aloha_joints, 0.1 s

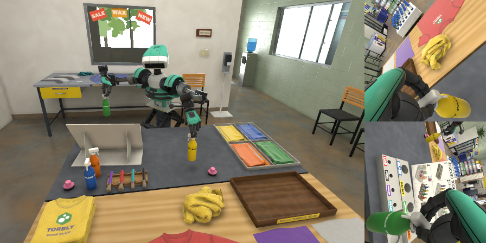R joints 78 55 -45 112 95 -76 -44, 496 -136 289, 45 1 -89, 2 100 2, 12, tips 16 33 124, 24 60 125, 7 61 124, -10 43 56, -22 42 51. L joints 75 81 -50 70 51 -81 32, 467 704 227, -14 12 -98, -63 -78 0, 12, tips 16 -35 123, 23 -62 125, 7 -62 124, -10 -42 56, -22 -42 51. Torso joints 243. Base. Camera 1382 1331 806, -72 -56 -41, -63 78 4
[1.318, 1.413, -0.865, 1.221, 0.885, -1.419, 0.561, 0.13, 0.016, -0.035, 0.123, 0.023, -0.062, 0.125, 0.007, -0.062, 0.124, -0.010, -0.042, 0.056, -0.022, -0.042, 0.051, 1.366, 0.967, -0.788, 1.960, 1.659, -1.319, -0.775, 0.13, 0.016, 0.033, 0.124, 0.024, 0.060, 0.125, 0.007, 0.061, 0.124, -0.010, 0.043, 0.056, -0.022, 0.042, 0.051, 0.243, 0.000, 0.000, 0.000]

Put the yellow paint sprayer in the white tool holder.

[1.297, 1.474, -0.852, 1.359, 0.946, -1.446, 0.583, 0.00, 0.019, -0.062, 0.111, 0.021, -0.046, 0.119, 0.006, -0.049, 0.118, -0.010, -0.043, 0.056, -0.022, -0.042, 0.051, 1.366, 0.969, -0.787, 1.962, 1.661, -1.320, -0.774, 0.00, 0.018, 0.057, 0.115, 0.021, 0.046, 0.119, 0.005, 0.053, 0.120, -0.011, 0.042, 0.056, -0.021, 0.042, 0.051, 0.243, 0.000, 0.000, 0.000]
